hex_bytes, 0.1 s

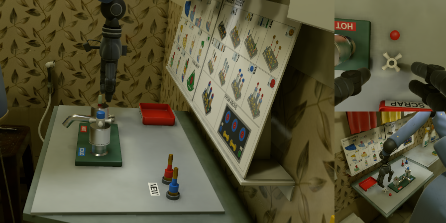R -153 394 1278, -1 100 0, -17 0 99, 60, tips 0 -42 176, 15 41 178, -15 41 178. Camera 510, 3 33 94, 100 -10 0

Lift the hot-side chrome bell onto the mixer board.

83A74B7397FE7FB7E09A1800800800800800800800800800
